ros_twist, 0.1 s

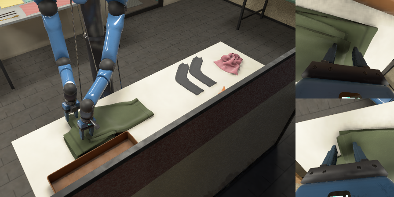R 520 -66 54, 12 -14 -98, -64 75 -18, 50. L 661 60 58, 13 -15 -98, 64 -75 20, 50. Base. Camera 1574 459 1246, -72 -3 -69, -4 100 0

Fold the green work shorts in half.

right_twist: {linear: {x: 0.066, y: -0.070, z: -0.008}, angular: {x: 0.00, y: 0.00, z: 0.00}}
right_gripper: {position: 0.050}
left_twist: {linear: {x: 0.063, y: -0.062, z: 0.008}, angular: {x: -0.12, y: -0.10, z: 0.00}}
left_gripper: {position: 0.050}
cmd_vel: {linear: {x: 0.000, y: 0.000}, angular: {z: 0.00}}
